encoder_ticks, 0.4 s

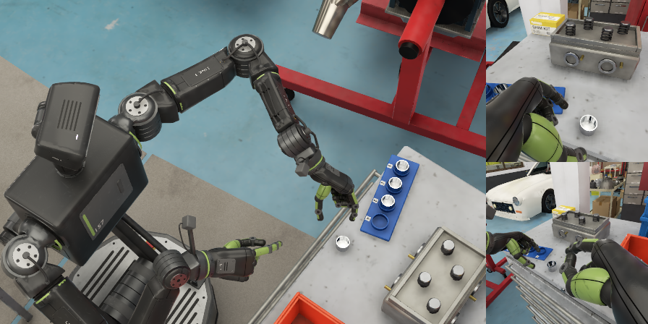R joints 62 13 -40 114 -130 81 -109, 452 90 1106, -7 71 -70, 96 24 15, 0, tips 33 78 95, 29 109 121, 6 40 64, -10 38 59, -22 38 54. L joints 89 71 -84 109 61 -54 89, 560 296 1004, 29 -49 -82, -86 -51 0, 40, tips 15 -9 125, 15 -85 125, 6 -44 75, -10 -40 66, -22 -39 60. Torso joints 373. Camera 884 -449 2719, -31 38 -87, 84 55 -5
2754,2195,1598,3349,574,2964,804,0,33,78,95,29,109,121,6,40,64,-10,38,59,-22,38,54,3056,2852,1092,3286,2747,1435,3066,40,15,-9,125,15,-85,125,6,-44,75,-10,-40,66,-22,-39,60,373

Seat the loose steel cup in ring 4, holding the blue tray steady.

2757,2194,1599,3349,576,2967,804,0,33,78,95,29,109,121,6,40,64,-10,38,59,-22,37,55,3045,2802,1068,3249,2727,1456,3082,41,15,-8,124,15,-85,125,6,-44,75,-10,-40,66,-21,-39,60,371
